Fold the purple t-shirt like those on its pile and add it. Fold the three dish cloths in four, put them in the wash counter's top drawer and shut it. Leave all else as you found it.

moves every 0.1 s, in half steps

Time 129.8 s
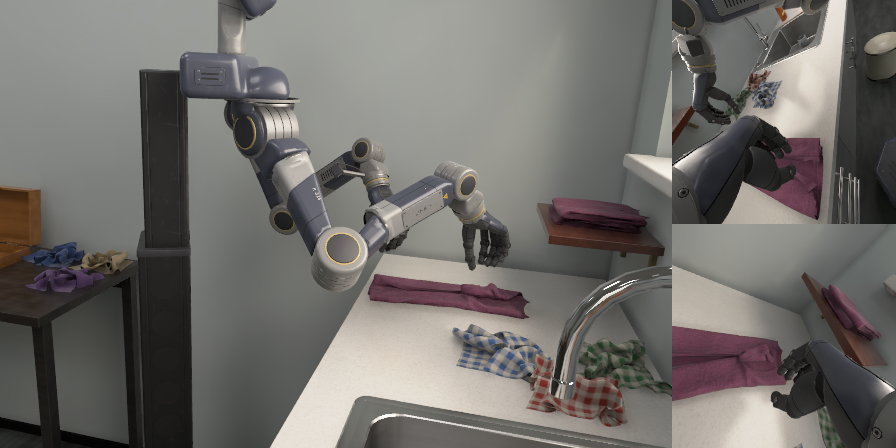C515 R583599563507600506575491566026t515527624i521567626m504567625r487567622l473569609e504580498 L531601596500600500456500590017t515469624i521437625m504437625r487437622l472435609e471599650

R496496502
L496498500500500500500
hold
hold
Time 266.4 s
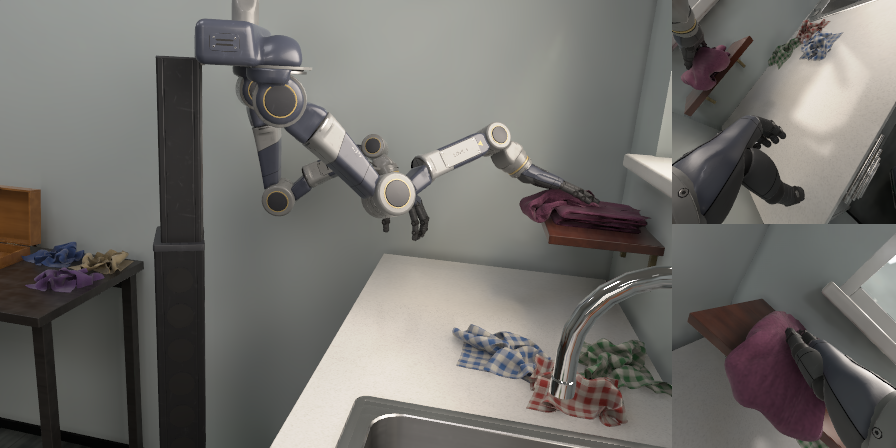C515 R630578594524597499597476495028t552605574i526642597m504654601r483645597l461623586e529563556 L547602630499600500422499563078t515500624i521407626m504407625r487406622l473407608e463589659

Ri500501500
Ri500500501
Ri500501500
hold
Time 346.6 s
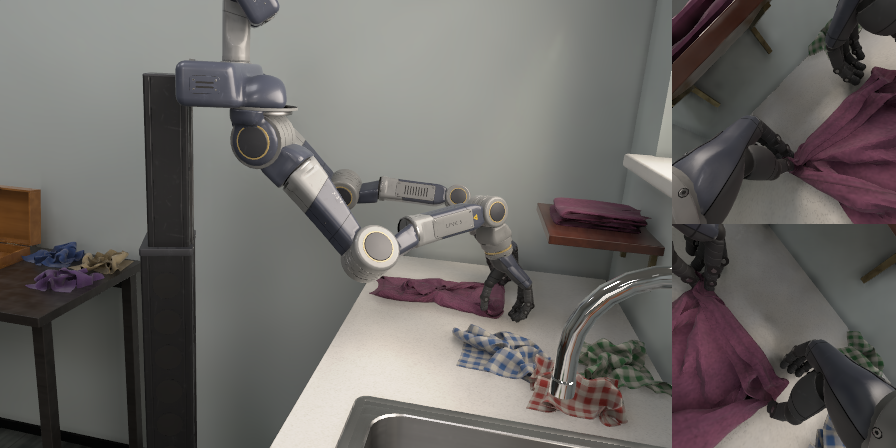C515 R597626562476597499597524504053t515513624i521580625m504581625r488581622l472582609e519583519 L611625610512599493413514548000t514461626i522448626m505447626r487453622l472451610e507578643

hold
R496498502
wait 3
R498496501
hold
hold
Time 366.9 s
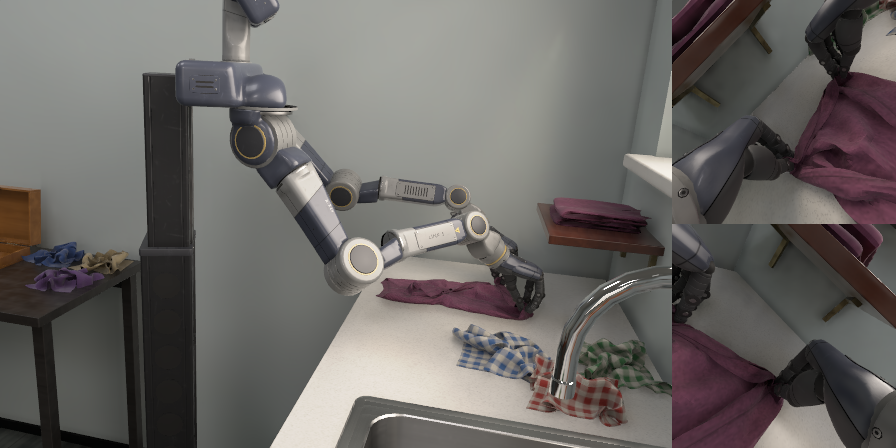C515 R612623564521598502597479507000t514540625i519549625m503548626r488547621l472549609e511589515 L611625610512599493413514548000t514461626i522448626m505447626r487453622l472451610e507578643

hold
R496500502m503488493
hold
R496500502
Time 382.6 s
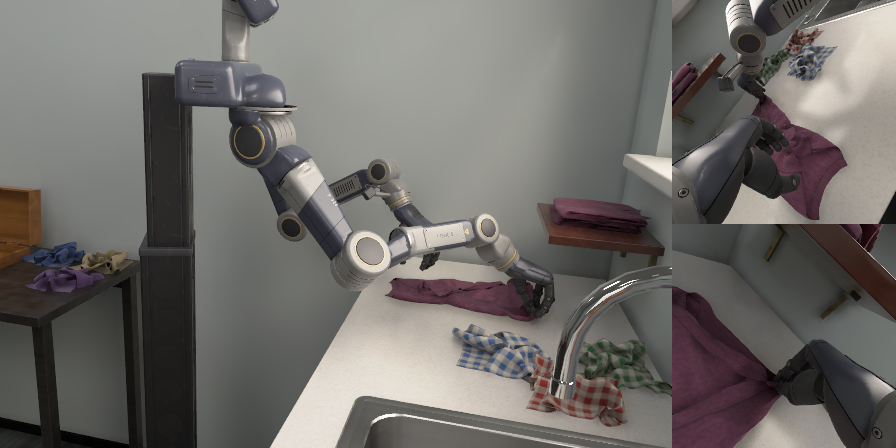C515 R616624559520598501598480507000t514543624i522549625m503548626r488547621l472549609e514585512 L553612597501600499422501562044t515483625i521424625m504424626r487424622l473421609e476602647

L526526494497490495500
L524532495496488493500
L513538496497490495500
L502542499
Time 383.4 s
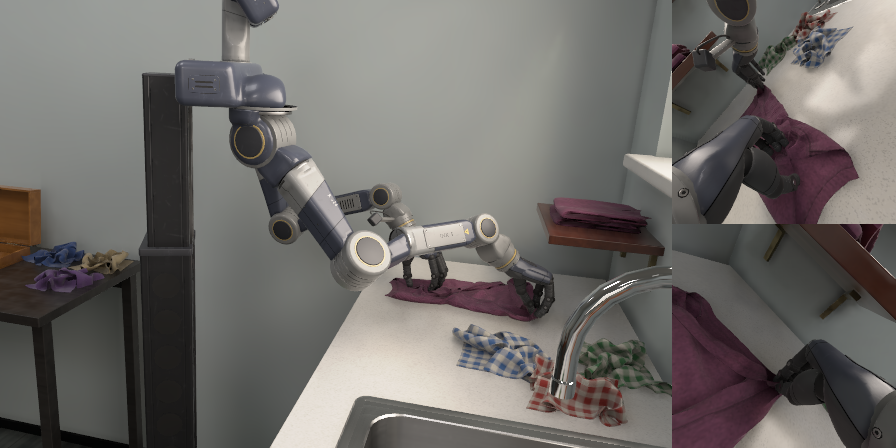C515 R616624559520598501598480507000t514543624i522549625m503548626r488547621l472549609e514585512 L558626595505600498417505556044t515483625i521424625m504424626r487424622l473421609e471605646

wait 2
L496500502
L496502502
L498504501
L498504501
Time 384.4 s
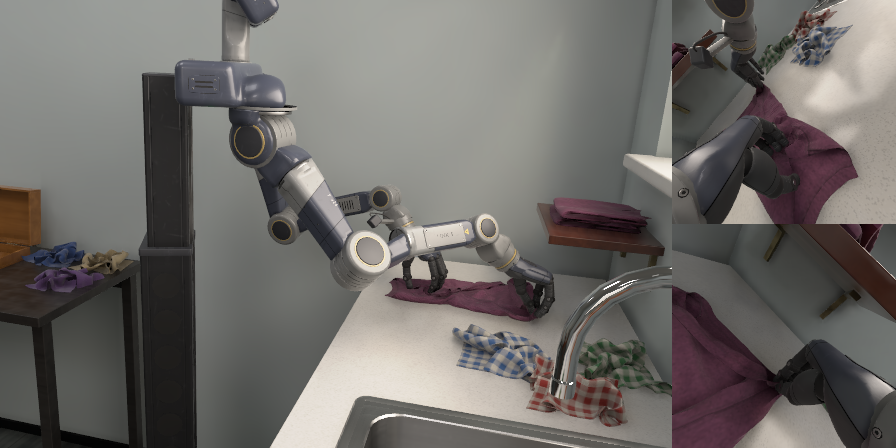C515 R616624559520598501598480507000t514543624i522549625m503548626r488547621l472549609e514585512 L558627595505600497417505556044t515483625i521424625m504424626r487424622l473421609e470605646

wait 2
Li500500501
hold
L496504502
hold
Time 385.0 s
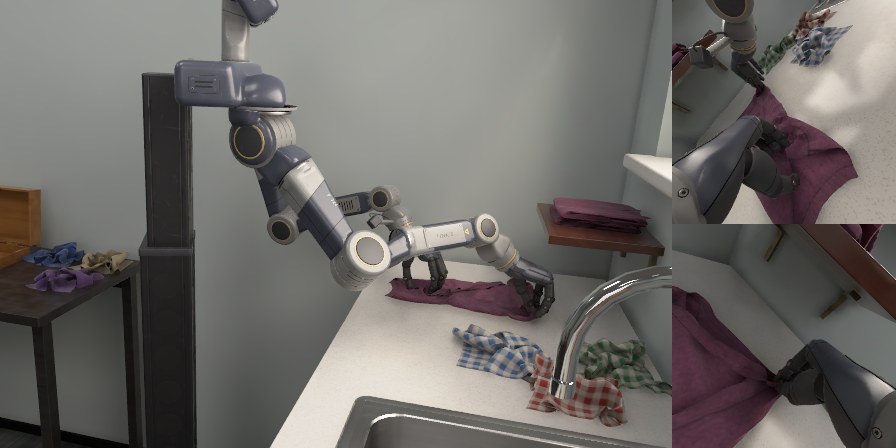C515 R616624559520598501598480507000t514543624i522549625m503548626r488547621l472549609e514585512 L558627595505600497418506556044t515483625i521424626m504424626r487424622l473421609e470605646

Lm500500499
L498506501
hold
L496506502i500499499
Lm500500501
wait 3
R494498501 L495504503
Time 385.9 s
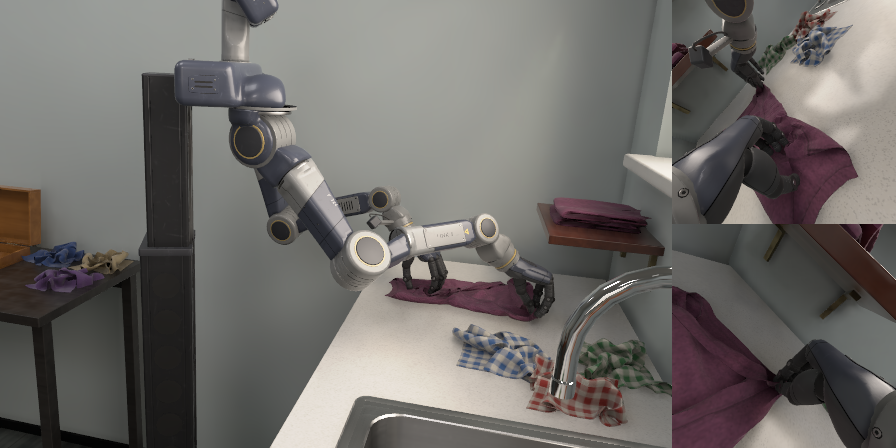C515 R616624559520598501598480507000t514543624i522549625m503548626r488547621l472549609e514585512 L558627595505600497417506556044t515483625i521424625m504424625r487424622l473421609e470605646

R489498501501502502500 L488504503t500499499i500500501
R483500502502502504500 L479504503
R478498504500502504500 L470504503
R471498505499502507500 L465506502t500501500i500502500
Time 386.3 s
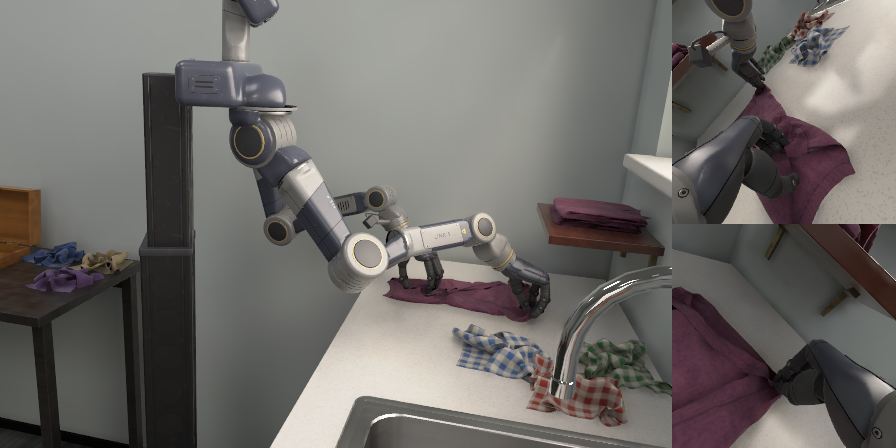C515 R613624559518598501598482506000t514543624i522549625m503548626r488547621l472549609e513586512 L555627596505600497417506556044t515482624i521422626m504424626r487424622l473421609e467606646

R469498504499502507500 L463506502i500503500
R469500504499502507500 L462504503
R470502506500502509500 L462504503i500503500
R470500506500502509500 L462506503i500503500
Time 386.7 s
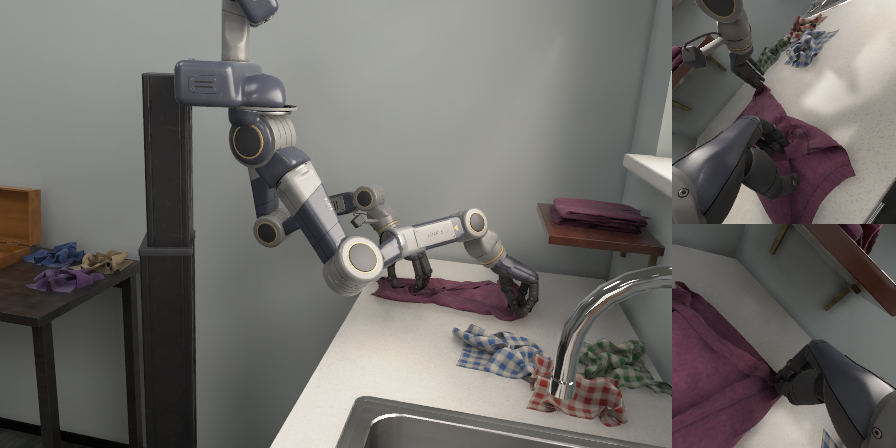C515 R606624560512599501599488505000t514543624i522549625m503548626r488547621l472549609e511588512 L547627596506600497417506556045t515483624i521423626m504424626r487424622l473421609e460608645

R470500503501502506500 L464506504
R470500503501502506500 L464504504
R469500504500502509500 L462504503i500504499m500500499
R470500506500502509500e498500496 L462504503
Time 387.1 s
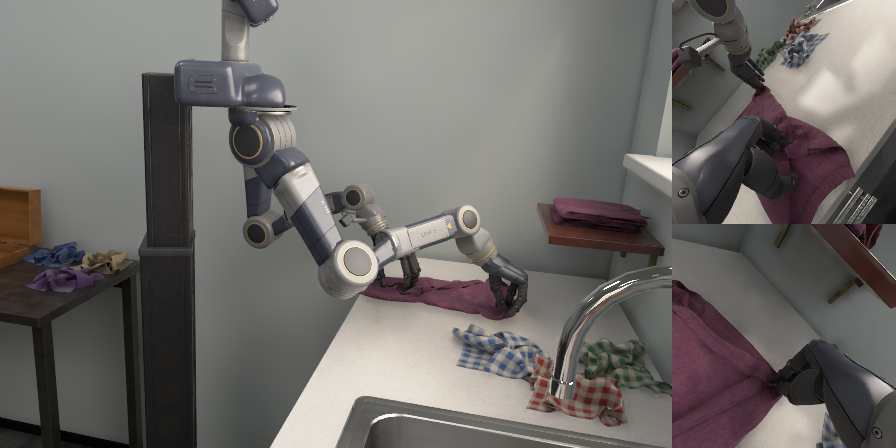C515 R600624561507600501600493503000t514543624i522549625m503548626r488547621l472549609e509589511 L540627596506600497417506556044t515483624i521424626m504424625r487424622l473421609e453609644

R470500506499502507500e497500495 L462504503
R471498505499502507500 L466504503
R475498503499502507500 L469504504
R481500503 L475504503m500500501
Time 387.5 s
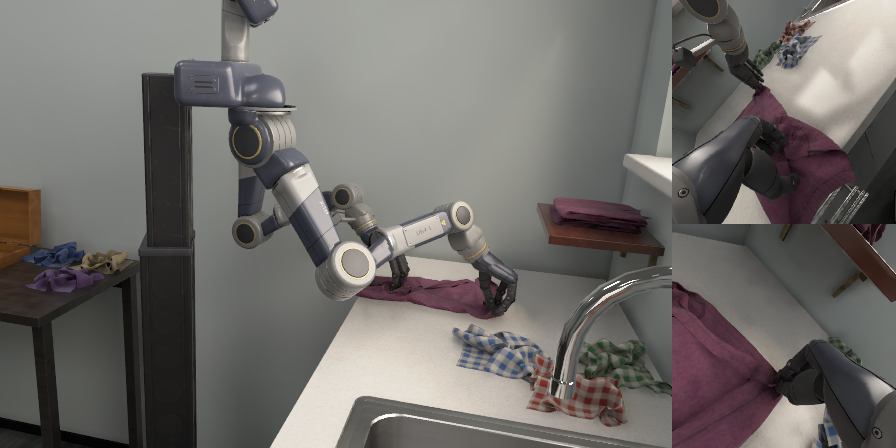C515 R594624562502600500600498502000t514544624i522549625m503548626r488547621l472549609e508590511 L534627597505600497417506556043t515483624i521425625m504424624r487424622l473421609e446609643

R487500502501500502500 L483504502
R492500502501500502500 L492504502501500502500i501501501
hold
Lm500499500
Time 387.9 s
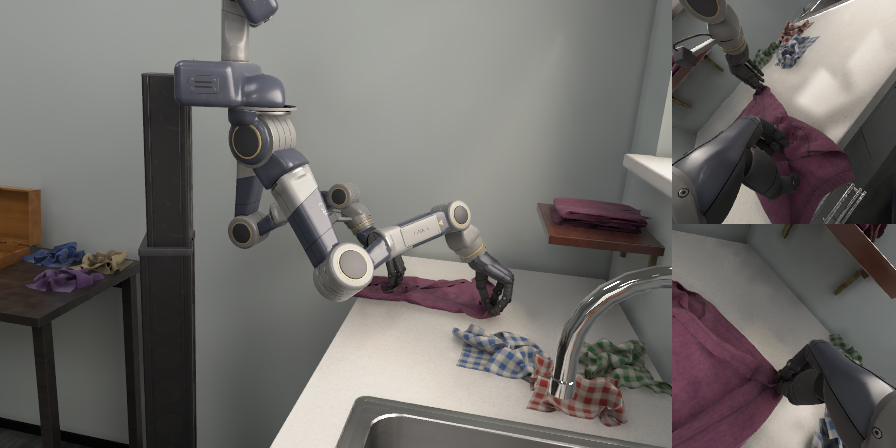C515 R592625562500600501600500502000t514544624i522549625m503549626r488547621l472549609e507590511 L532627597505600497417506556043t515483624i521425626m504424625r487424622l473421609e444609643

L496504500
hold
Li500500499
R500498500
R502500499500500504500
R503502501499500507500
R504504500498500510500 Li500500501
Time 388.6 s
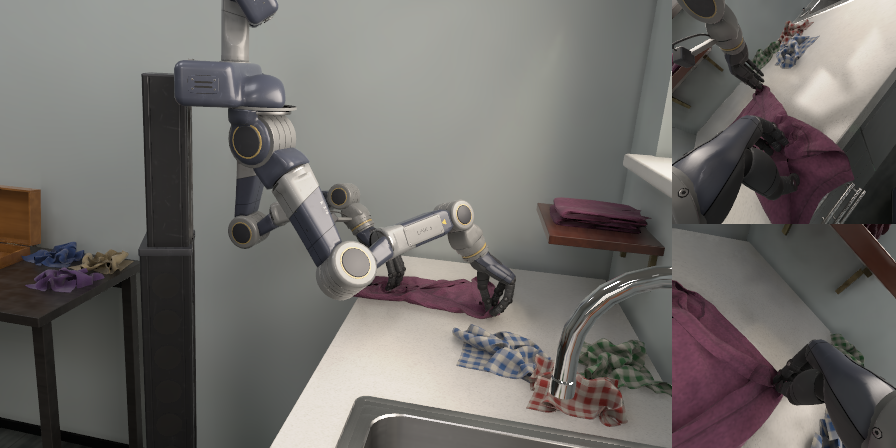C515 R593625562497600500600503502000t514544624i522549625m503549627r488547621l472549609e508589511 L532627597505600497417506556044t515483624i521424625m504424625r487424622l473421609e444609643

R505504497499500512500
R505502497498500510500
R504502500499500507500
hold
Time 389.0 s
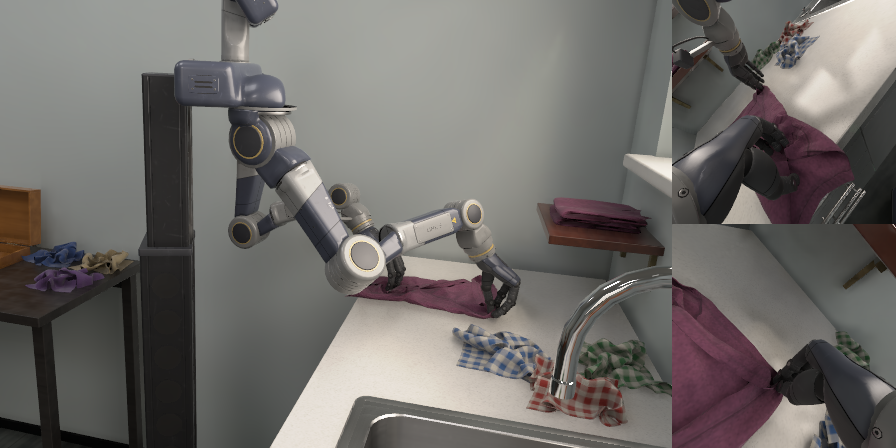C515 R594626562490600500599510502000t514544624i522549625m503549627r488547621l472549609e512587512 L532627597505600497417506556044t515483624i521424626m504424625r487424622l473421609e444609643

hold
R497498499
Lm500500501
hold
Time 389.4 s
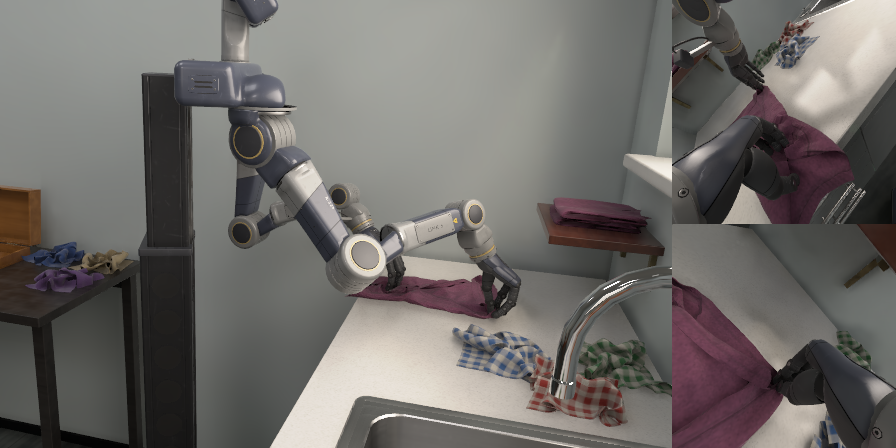C515 R594626561490599500599510502000t514544624i522549625m503549627r488547621l472549609e512587512 L532627597505600497417506556044t515483624i521424626m504424626r487424622l473421609e444609643

hold
R498500501
Li500499500
hold
Lm500499500
Lm500499499
hold
Rt505530483i497484492m501492494r499504501l499504501
Rt502506495i499501498m501508498r499512501l498514502
Rt501480501i500521502m500522500r499523502l498523501
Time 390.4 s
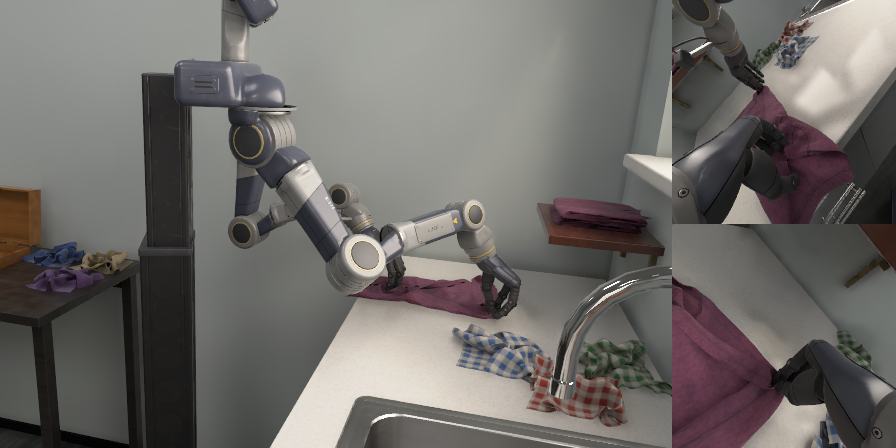C515 R594626562490599500599510502000t514545623i522551625m502551626r487552622l471554610e512587512 L532627597505600497417506556044t515483624i521424625m504423625r487424622l473421609e444609643

R500498500t501473502i501523501m500523500r500522500l501520499
R500498500499500498500t502472502i499520499m501516499r501514499
R500498500t500487500i499510498m501508499r501507499l502507499
R499498498501500497500t500497500i499504499m501503500 Li501499500m500500501
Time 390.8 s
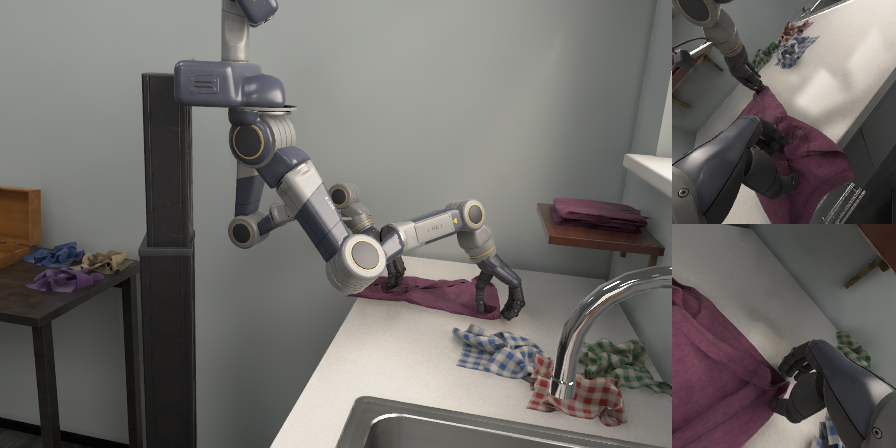C515 R594626561490600499600510502042t515517624i521574625m504574625r487574622l472575610e512587512 L532627597505600497417506556044t515483624i521424625m504423625r487424622l473421609e444609643

Ri500501500r500502500
Rl500501500
R498498501499500498500 Lm500501500
R500498500
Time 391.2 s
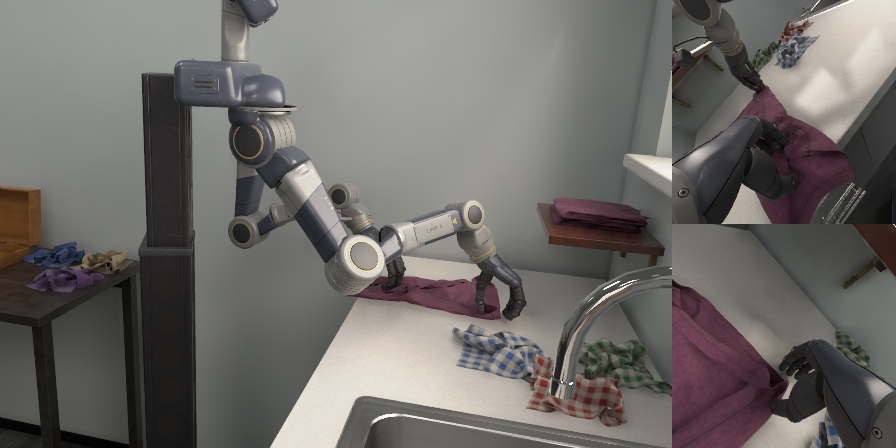C515 R594626561492600500600508502043t515518625i521576625m504575625r487576622l472577610e512587512 L532627597505600497417506556044t515483624i521424625m504424626r487424622l473421609e444609643

hold
R500500500501498497500
hold
R498498501500500500500
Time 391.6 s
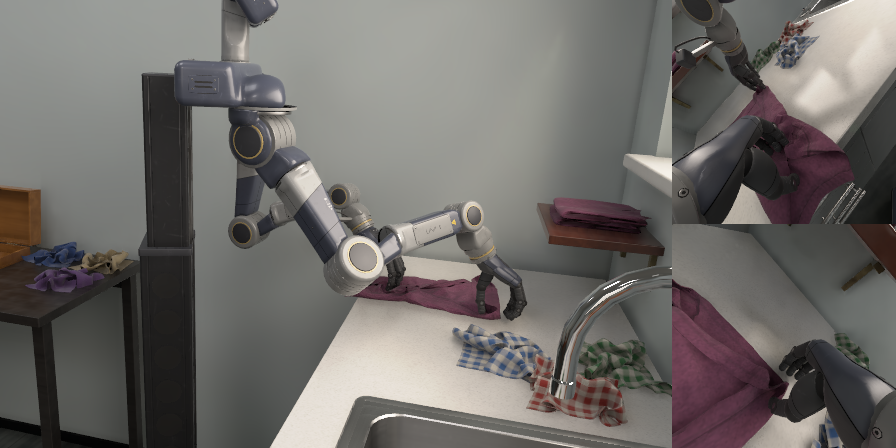C515 R595626561493600500600507503042t515518625i521575625m504575625r487576622l472577610e511587512 L532627597505600497417506556044t515483624i521424625m504424626r487424622l473421609e444609643

R498498501
Li500500501
hold
hold
R502498499501500497500 Lm499500500
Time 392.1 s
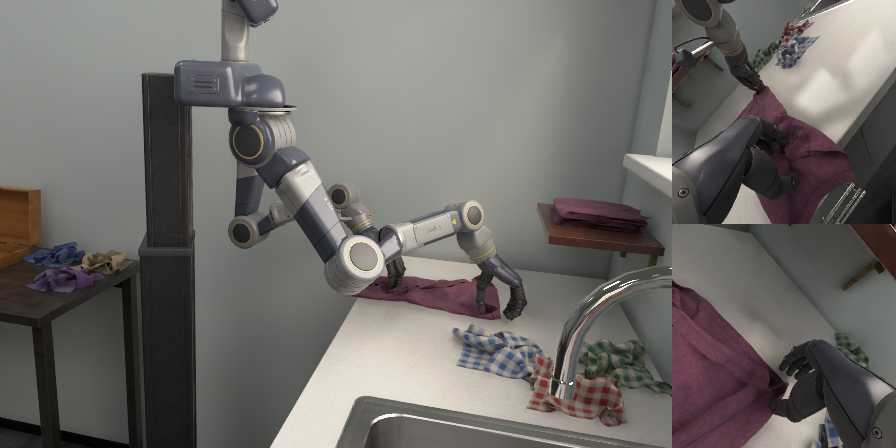C515 R595626561493600500600507502042t515518625i521575625m504575625r487576622l472577610e511587512 L532627597505600497417506556044t515483624i521424626m504424626r487424622l473421609e444609643

R507498496499500494500
R517498494499500489500 Li500499499
R525496492501500484500 Lm500499499
R527496491501502479500
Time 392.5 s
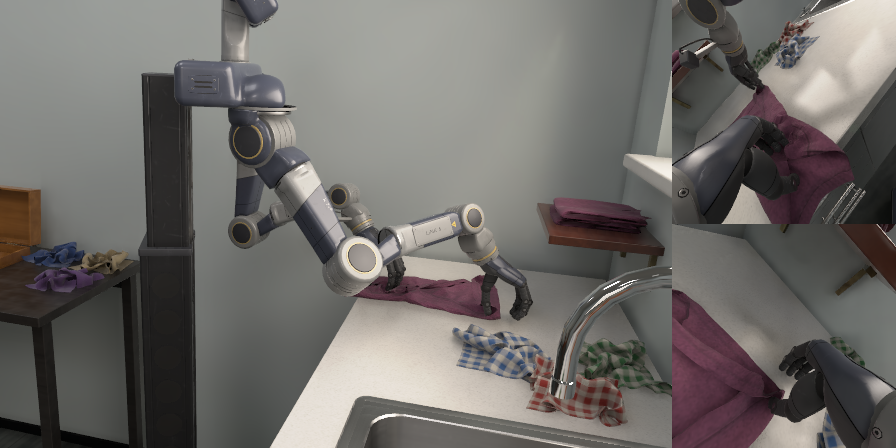C515 R599626560500600500600500502042t515518625i521575625m504575625r487576622l472577610e511588512 L532627597505600497417506556044t515483624i521424625m503424625r487424622l473421609e444609643

R523494493500502478500
R514492497499498480500 Lm501500500
R508490498501496484500 Li500500501
R504482500502494486500e490502489 Li500499501m501499501
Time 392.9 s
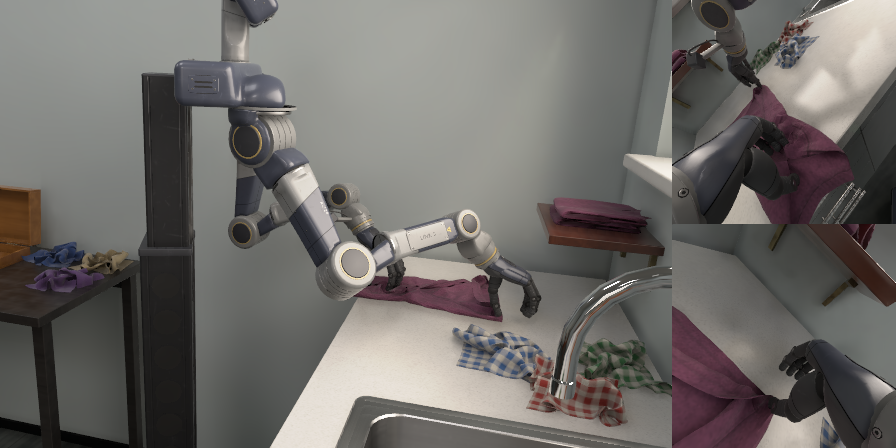C515 R604624559515599501599485503042t515518625i521575625m504575625r487576622l472577610e507590511 L532627597505600497417506556044t515483624i521424625m504424625r487424622l473421609e444609643

R502476504500494487500 Lt500496500i500501500m500500501r500504500l500504500
R502468504499494489500 Lt500491499i500504499m500502500l500505500
R500464504500492491500 Lt500493500i500503500r500504500
R501468506500494491500 Lr500503500l500503500
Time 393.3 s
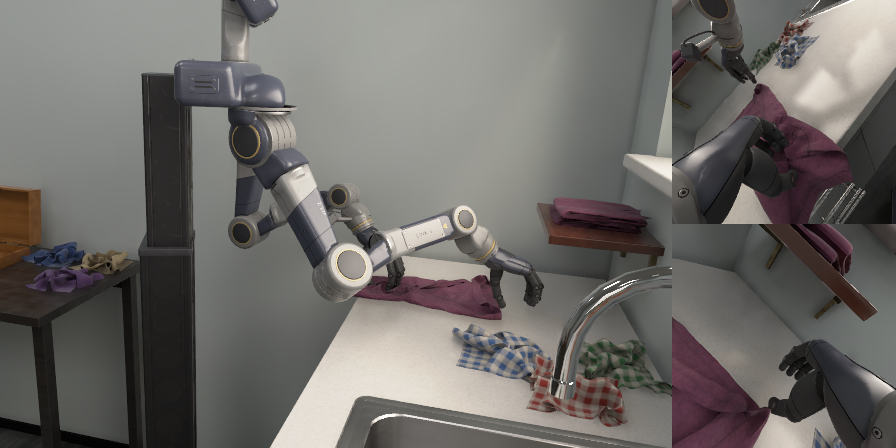C515 R605618560523597502597477508042t515518625i521575625m504575625r487576622l472577610e506590509 L532627597505600497417506556036t515476624i521425625m504425625r487427622l473426609e444609643

R498476505501496493500 Lt500500501m500501500r500503500
Lt500501500i500502500m500502500r500503500l500503500
R498494501
Li500503500r500502500l500502500
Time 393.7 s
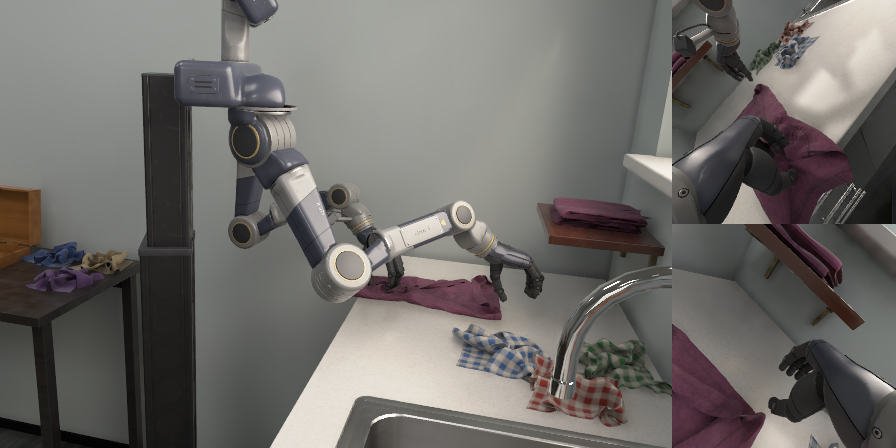C515 R605615560526597503596474510042t515518625i521575625m504575625r487576622l472577610e506590508 L532627597505600497417506556036t515476624i521425625m504426625r487431622l473429609e444609643

Lt500501500
Li500502500
R494500505499500498500
R486498512500500496500
R475500521502500495500 Lt500501500
